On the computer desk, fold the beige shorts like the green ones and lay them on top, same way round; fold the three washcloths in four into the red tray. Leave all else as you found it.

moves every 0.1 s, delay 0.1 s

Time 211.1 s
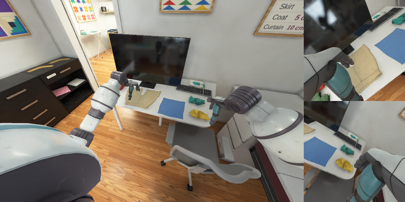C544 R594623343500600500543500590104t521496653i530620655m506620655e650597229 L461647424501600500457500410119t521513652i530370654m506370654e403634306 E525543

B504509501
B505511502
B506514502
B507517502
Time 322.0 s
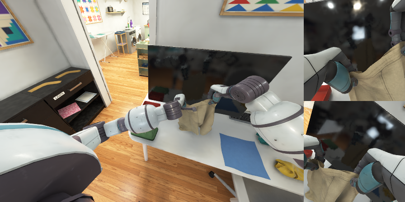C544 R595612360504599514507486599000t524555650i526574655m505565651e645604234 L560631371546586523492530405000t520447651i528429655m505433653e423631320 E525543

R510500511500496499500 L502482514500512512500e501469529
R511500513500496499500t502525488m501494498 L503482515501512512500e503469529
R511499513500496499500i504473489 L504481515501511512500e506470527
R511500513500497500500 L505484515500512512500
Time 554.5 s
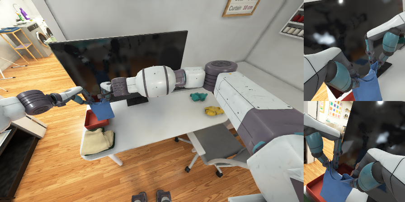C549 R421625360464593505446475581000t521550654i531564655m507557652e568567339 L397624353528593524495526404000t522454654i532437655m509441654e329547216 E495548

R463500494e462503502 L462501493
R464501493e464504500 L464501492
R465501492e465504499 L466502492
R470501492e470504499 L471501492
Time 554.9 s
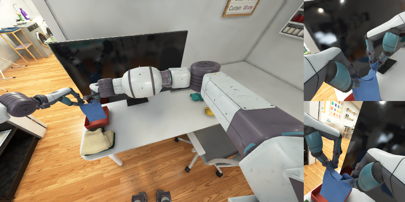C549 R406625358465593504446476581000t521550654i531564655m507557652e553568340 L382624350529593524495527404000t522454654i532437655m509441654e329547208 E495548

R477501493e476504499 L476502493
R485501495 L484501495
L493500498
hold
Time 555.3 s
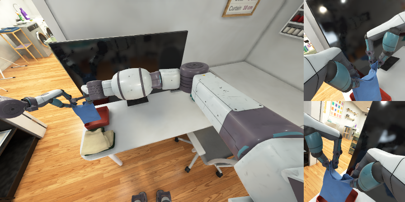C549 R397626355465593505446476581000t521550654i531564655m507557652e546569339 L374625347529593524495527404000t522454654i532437655m509441654e330547204 E495548

hold
R500500500
hold
hold
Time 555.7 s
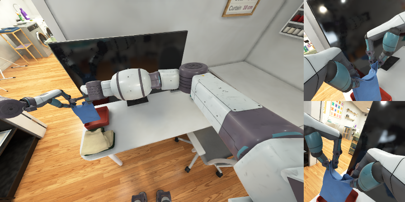C549 R397626355464593505446475581000t521550654i531564655m507557652e546569339 L374625347528593524495526404000t522454654i532437655m509441654e329547204 E495548

R499501501 L499501501
R499502501
L500501501
L500501500
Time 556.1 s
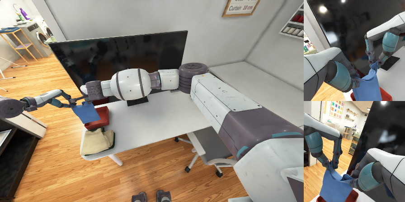C549 R397626355464593505446475581000t521550654i531564655m507557652e546570339 L373625348528593524495526404000t522454654i532437655m509441654e329547204 E495548

hold
hold
hold
hold
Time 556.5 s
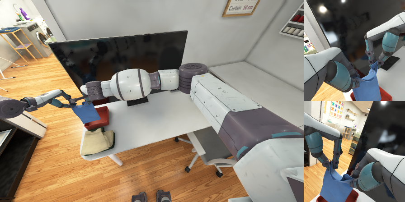C549 R397626355464593505446475581000t521550654i531564655m507557652e546570339 L374625348528593524495526404000t522454654i532437655m509441654e330547204 E495548

hold
hold
hold
R501500500 L501503501
R502501499 L502506502
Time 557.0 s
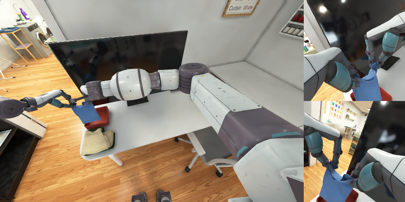C549 R397626355464593505446475581000t521550654i531564655m507557652e546570339 L374626348528593524495527404000t522454654i532437655m509441654e330547205 E495548

R502504499 L502511503
R502506499 L502514504
R501508499 L502516503500500499500
R500510499 L501516501
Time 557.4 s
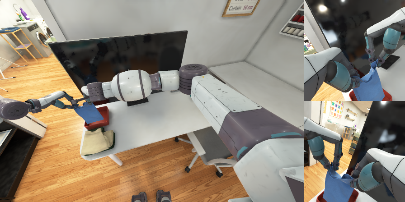C549 R398628355464593505446475581000t521550654i531564655m507557652e547571339 L375631349529593524495526404000t522454654i532437655m509441654e329547208 E495548

R500514500 L499516500
R500517500e499508498 L499516500
R500516500 L500513500
R500512500 L500510500
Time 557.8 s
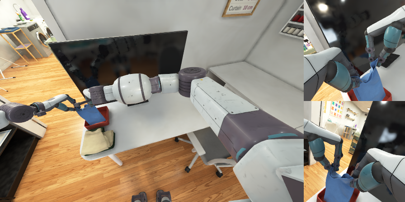C549 R398634355464593505446475581000t521550654i531564655m507557652e546575338 L374637349529593524495526404000t522454654i532437655m509441654e329548210 E495548

L500505500
R500502500 L500502500
hold
hold
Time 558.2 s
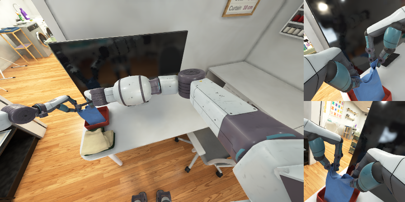C549 R398636355464593505446475581000t521550654i531564655m507557652e546576337 L374639349529593524495527404000t522454654i532437655m509441654e329548211 E495548

hold
hold
R501500500
hold
hold
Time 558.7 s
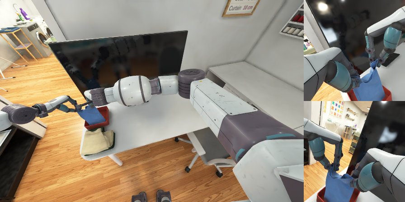C549 R398636355464593505446475581000t521550654i531564655m507557652e547576337 L374639349529593524495526404000t522454654i532437655m509441654e329548211 E495548

hold
hold
R500505499 L500505499
R500510498 L500510498
R500515498 L500515499
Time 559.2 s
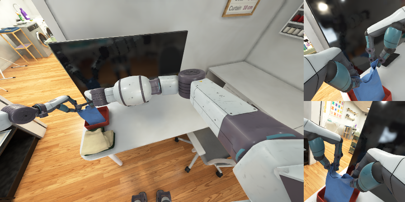C549 R398637355464593505446475581000t521550654i531564655m507557652e546577337 L374640349529593524495527404000t522454654i532437655m509441654e329548212 E495548

R499515501501501500500e498509497 L499515502
R498515508503501501500e497508497 L497515508502500501500
R496515514503500501500e496508497 L495515513503500502500
R497514515503500501500 L495513514504500501500
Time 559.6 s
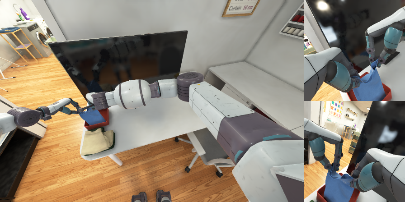C549 R397643356464593507447473580000t521550654i531564655m507557652e545581336 L374646351529592526495528404000t522454654i532437655m509441654e329550217 E495548

R497511512503500501500 L496510513503499501500
R498509510503500501500 L497508511503499501500
R498507509503500501500 L497507509503500501500
R498507506503500501500 L498507506503500501500
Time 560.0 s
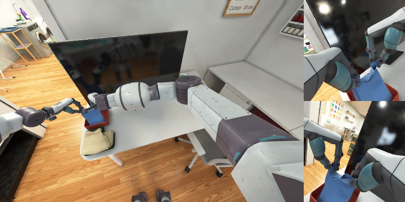C549 R396648361463592510447470579000t521550654i531564655m507557652e544584334 L372650356528592529494532405000t522454654i532437655m509441654e330552221 E495548

R498507505e499506497 L497506505e501512499
R498506505502500500500e498503498 L497506505502499501500e501514498
R499506505502500501500e498503498 L497507505502499501500e501515498
R498507505502500501500e498506498 L497508506503499501500
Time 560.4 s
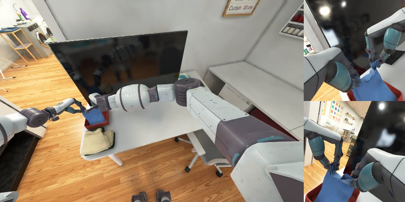C549 R395650364462592513447467578000t521550654i531564655m507557652e543586334 L372652358527591532494534406000t522454654i532437655m509441654e330557221 E495548

R498509506503501501500 L497509507503499501500
R498509507503500501500 L497509508503500501500
R498510507503500501500 L497509508504500501500
R498511510504500501500 L496510510505500501500
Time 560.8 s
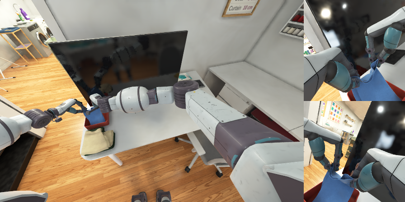C549 R394654366461591517447463577000t521550654i531564655m507557652e543590332 L371656361526590535494538408000t522454654i532437655m509441654e331563221 E495548

R496515510505500501500 L497516511505499501500
R496518512505500501500e494515493 L495517513505499502500e507533501
R496517514505500502500e494514493 L494519514505500502500e508533502
R497517514506500502500e494515492 L494517515506500502500
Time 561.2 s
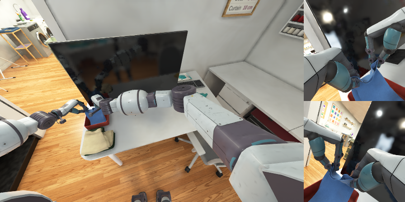C549 R393660371460589522448458574000t521550654i531564655m507557652e540595330 L370662365524588541494543410000t522454654i532437655m509441654e333575222 E495548

R497517513506500502500 L495519516506500502500
R496518513505501502500 L497521514505500501500
R496517514505501502500 L495516515505500501500
R496516514505500502500 L496517514505500502500
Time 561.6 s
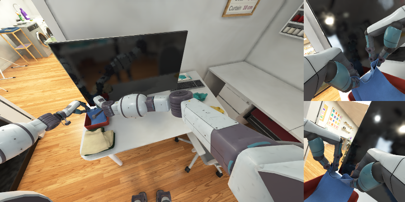C549 R391667377458586529449451571000t521550654i531564655m507557652e537602325 L368669372523585547492550414000t522454654i532437655m509441654e337586224 E495548

R497516513505500501500 L497516513505500502500
R497513511504500501500 L498513511504499502500
R498510508503500501500e493508494 L498510509503499501500
R499507505502500501500 L499507505502500500500
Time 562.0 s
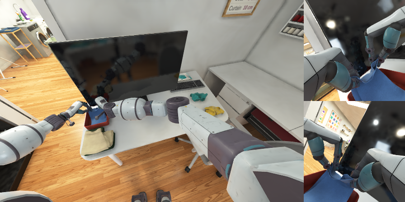C549 R390672382457584533450447568000t521549654i531564655m507557652e534607322 L366675377521583552492554417000t522454654i532437655m509441654e341595227 E495548

R500503502 L498502503
L500501501
R500499500
hold
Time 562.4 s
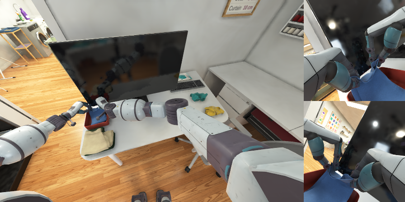C549 R390674383456583535450445567000t521549654i531564655m507557652e534608321 L366676378521582553491556417000t522454654i532437655m509441654e342596227 E495548

hold
hold
R500500499
L500500499
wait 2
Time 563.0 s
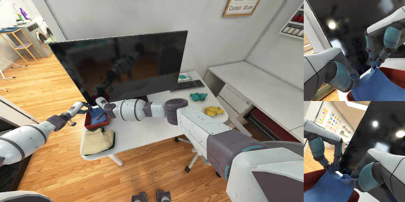C549 R390674383456583535450446567000t521549654i531564655m507557652e534608321 L366676378521582553491556417000t522454654i532437655m509441654e342596227 E495548

hold
R500495499 L501495499
R501489497498500500500 L501489497498500500500
R502483494497500499500 L502482494497500500500
